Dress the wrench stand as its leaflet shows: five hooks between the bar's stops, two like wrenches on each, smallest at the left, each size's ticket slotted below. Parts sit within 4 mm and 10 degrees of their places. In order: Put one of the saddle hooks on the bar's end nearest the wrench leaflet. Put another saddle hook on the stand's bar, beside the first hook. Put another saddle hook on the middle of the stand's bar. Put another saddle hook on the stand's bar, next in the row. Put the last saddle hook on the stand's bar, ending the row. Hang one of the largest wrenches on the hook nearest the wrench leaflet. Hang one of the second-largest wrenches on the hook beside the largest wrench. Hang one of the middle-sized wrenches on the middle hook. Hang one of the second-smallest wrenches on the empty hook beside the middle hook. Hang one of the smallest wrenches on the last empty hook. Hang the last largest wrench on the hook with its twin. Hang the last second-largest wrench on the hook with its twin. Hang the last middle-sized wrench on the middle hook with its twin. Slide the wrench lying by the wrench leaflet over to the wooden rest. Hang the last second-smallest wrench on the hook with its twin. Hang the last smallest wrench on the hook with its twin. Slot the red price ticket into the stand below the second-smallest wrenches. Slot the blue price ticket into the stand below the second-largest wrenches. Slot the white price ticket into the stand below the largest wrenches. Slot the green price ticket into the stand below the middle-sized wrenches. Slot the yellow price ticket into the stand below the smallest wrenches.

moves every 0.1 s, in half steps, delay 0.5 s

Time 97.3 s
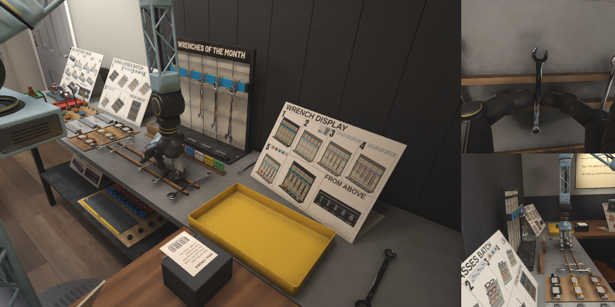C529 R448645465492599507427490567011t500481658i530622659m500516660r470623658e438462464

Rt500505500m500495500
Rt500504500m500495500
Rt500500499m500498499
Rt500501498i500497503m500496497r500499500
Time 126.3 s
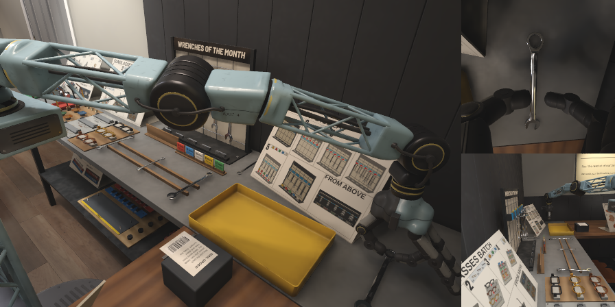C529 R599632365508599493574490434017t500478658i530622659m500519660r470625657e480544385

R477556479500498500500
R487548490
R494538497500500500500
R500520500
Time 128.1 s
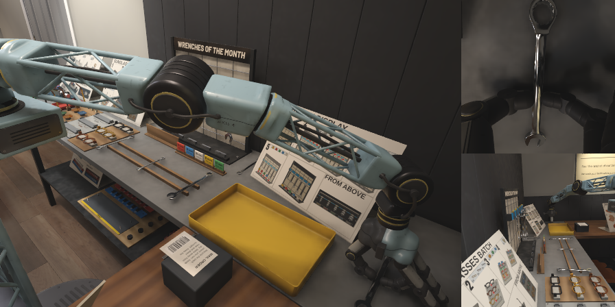C529 R593647360508599493575490434007t500483658i530621660m500514661r470625657e479543380

Rr500494504
R498500500i500495503r500496503
R498478500
R498452500
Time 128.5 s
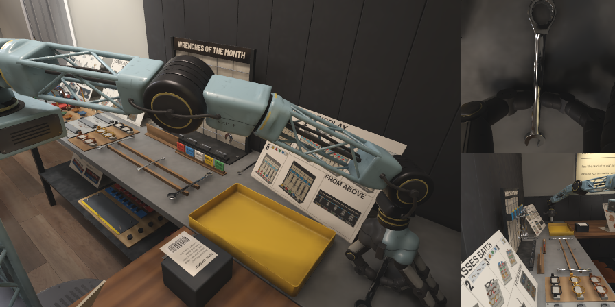C529 R594647360508599493575490434007t500483657i530618663m500513659r470619662e479543380

R494422501t500503499i500498502m500495498r500498501
R484406504t500504499i500497502r500497502
R473400507t500505498i500496503m500494497r500496503e481376476
R463402509t500505498i500495503m500493496r500495503
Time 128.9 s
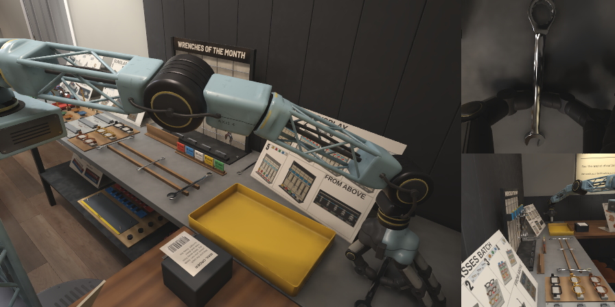C529 R593646360508599493575490434006t500483657i530614665m500512660r470613666e479541379

R452410516t500506497i500495503m500491495r500495503
R445420525502500502500i500494503m500490495r500495503
R434436538t500507497i500494504r500495503
R424456550504500501500i500494503m500489494r500494503
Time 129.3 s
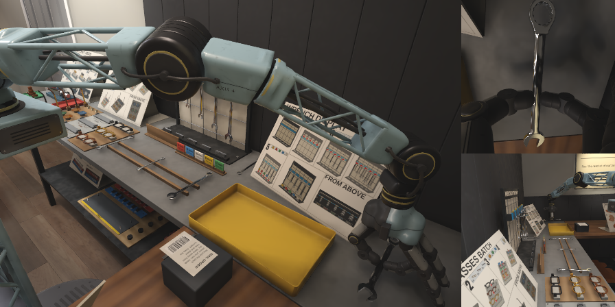C529 R591629361508599493575489434006t500483658i530610668m500512660r470611668e477520376

R413476565506500501500t500507496i500494503m500488493r500494503e456404503
R410488570506498501500i500494503r500494503e458418505
R410494570e463428513
R412496571506500501500i500497502r500496502
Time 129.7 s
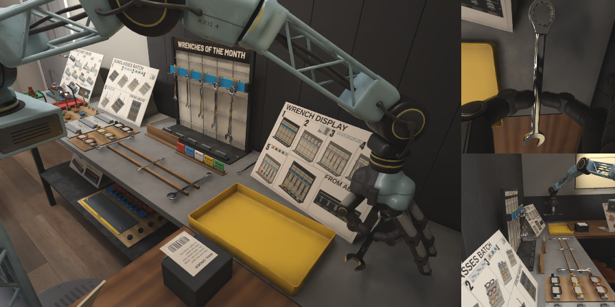C529 R579613366509599493575489434005t500484658i530604671m500512661r470604672e469493375

R412496573506500501500
R412496571506500503500
R412496571506498503500
R412496569e466452520
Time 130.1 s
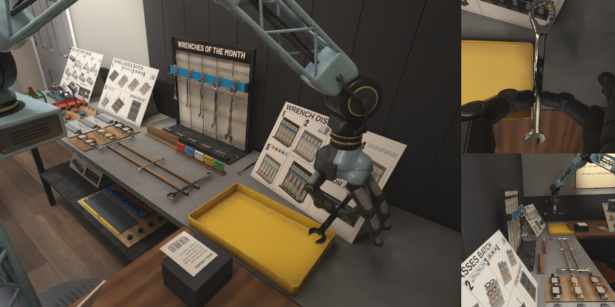C529 R561609380509600496575491435005t500484658i530597675m500513661r470598675e460474377

R412496569504500501500
R412496571506500501500
R412496571506498501500
R410496572506498501500
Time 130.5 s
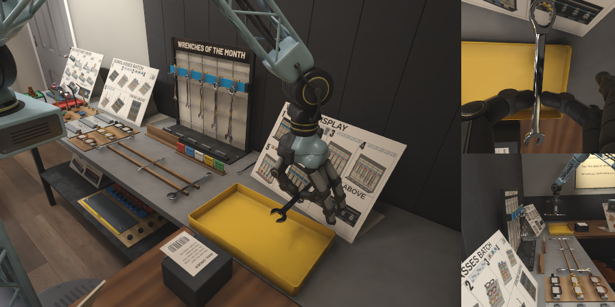C529 R543609395509600500576493435005t500484658i530596676m500513661r470595676e453462382

R410496572e469464528
R412496571504500501500
R412496569506500501500
R412498569506500501500
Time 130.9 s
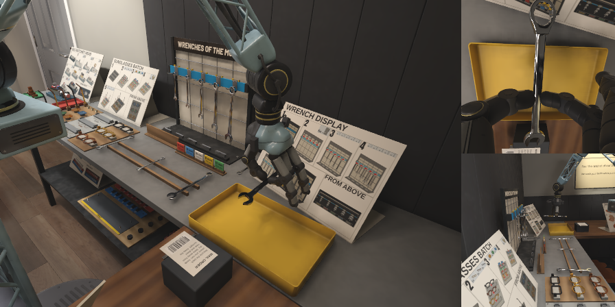C529 R524609410509600503576495435005t500484658i530596676m500513661r470595676e446452388

R415496575508498499500
R421494580512498497500
R434490585517500490500
R453488589524500483500
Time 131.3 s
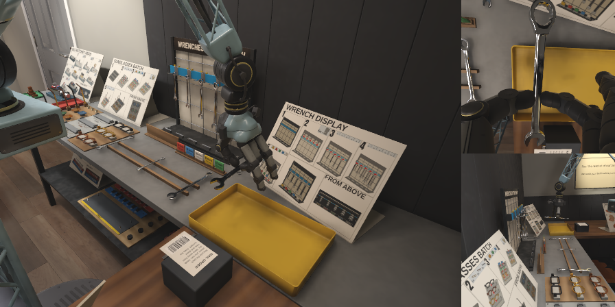C529 R506608426510599507576497435005t500484658i530596676m500513661r470595676e439444396

R471486588530500480500
R488486582532498478500
R499488577531498476500
R503488574533500474500e525520477
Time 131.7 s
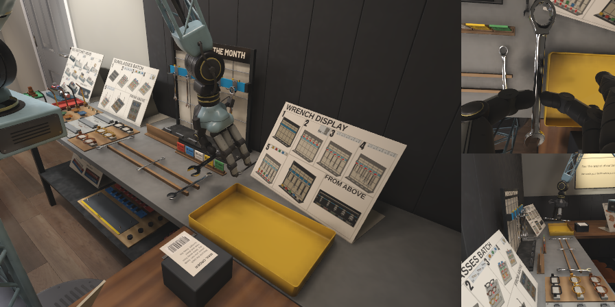C529 R490607443514598514576499435005t500484658i530596676m500513661r470595676e432438403

R503490570533502474500e532528482
R502492566533500474500e540536483
R505494560533500474500e551546486
R505494558533500474500e559554487
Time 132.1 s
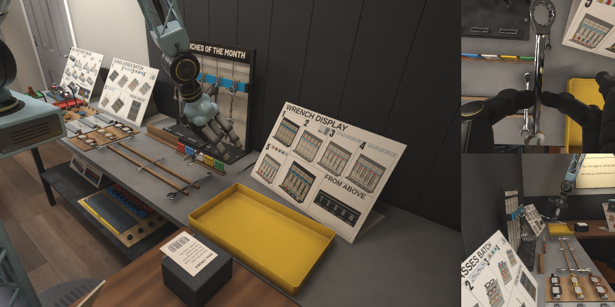C529 R486604461529590533577499436005t500484658i530596676m500513661r470595676e432438401

R507496554533502474500
R506500548533502474500
R507504543531502474500
R509504539531502474500
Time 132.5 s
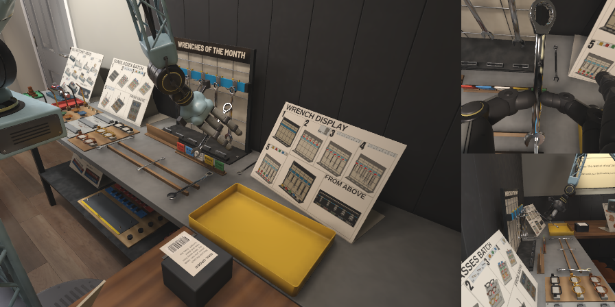C529 R487602475544574551576499435005t500484658i530596676m500513661r470595676e439444399

R511504539533502472500
R511506537533502472500
R511508537533504472500i500499500m500487492r500499500
R509506539533504472500
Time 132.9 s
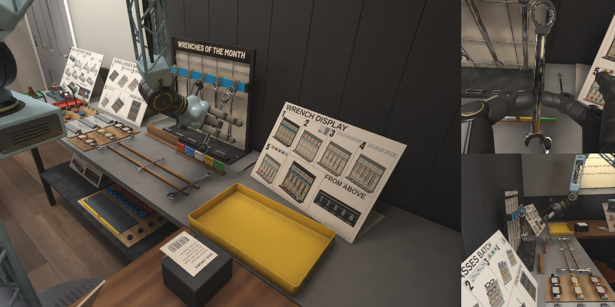C529 R489601486556552564575499434005t500484658i530596676m500513661r470595676e453458398

R513506539529502476500
R521506540522502481500
R520504532515502488500
R508502517
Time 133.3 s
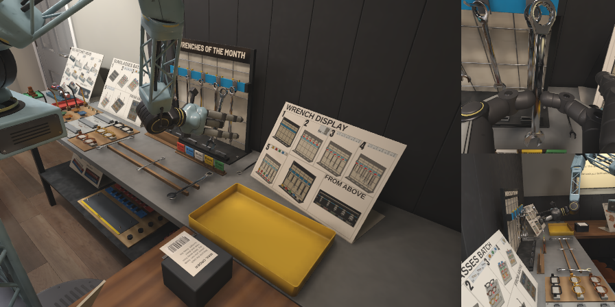C529 R491601494565525572574499433005t500484658i530595676m500513661r470595676e468481397

hold
R500498498
hold
hold
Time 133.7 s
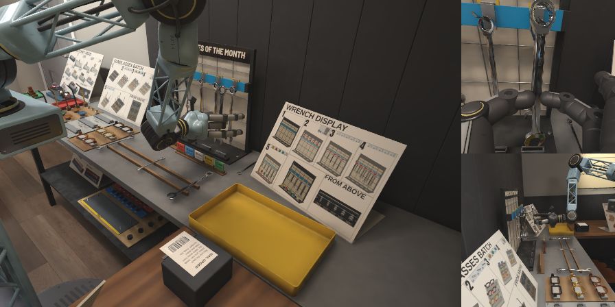C529 R495602502568505573573500432005t500484658i530594676m500513661r470594676e476499400

Rt500506497i500507497r500506497
Ri500508496r500508496
Ri500508496r500508496
Ri500508496r500508496
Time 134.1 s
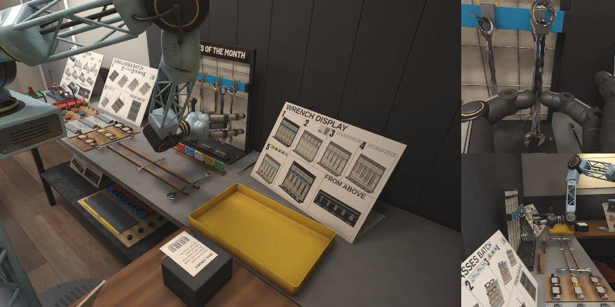C529 R495602502568504573573500432005t500484658i530594676m500513661r470594676e476500400

Ri500507496r500507496
Ri500507495r500507496
Ri500507495r500507495
Ri500507495r500507495
hold
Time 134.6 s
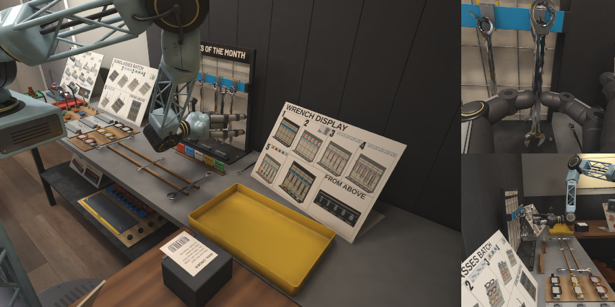C529 R495602502568504573573500432005t500484658i530603672m500513661r470602672e476500400

hold
R509496511502498500500
R519494522
R522498528
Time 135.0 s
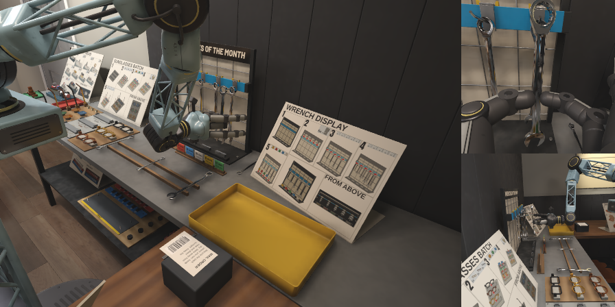C529 R495602502568504573573500432005t500484658i530612667m500513661r470611667e476500400

R519504526
R517508524
R519508522
R512508513
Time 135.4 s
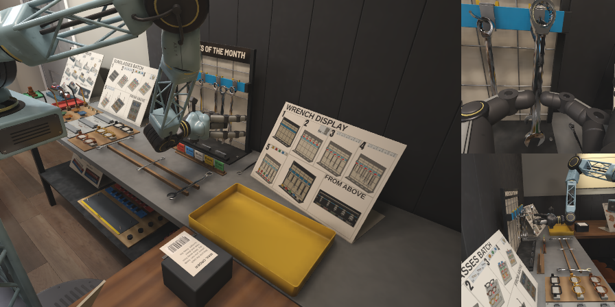C529 R496601504568503573574501432005t500484658i530615665m500513661r470614665e476500401

R504510503
hold
hold
R498500500
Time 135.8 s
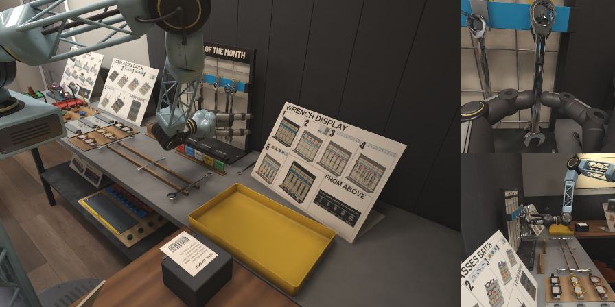C529 R501603509568503574574501432005t500484658i530615665m500513661r470614665e477501404

hold
R500500500
hold
Rt500503498i500503497m500493496r500503498
